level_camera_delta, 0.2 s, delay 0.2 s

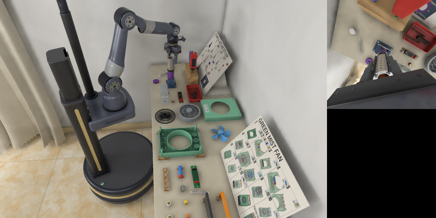R 36 818 1356, -1 100 1, 75 1 -67, 42. Base. Camera 1764, -2 68 73, 100 3 0

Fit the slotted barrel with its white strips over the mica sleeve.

R500500500500500500511
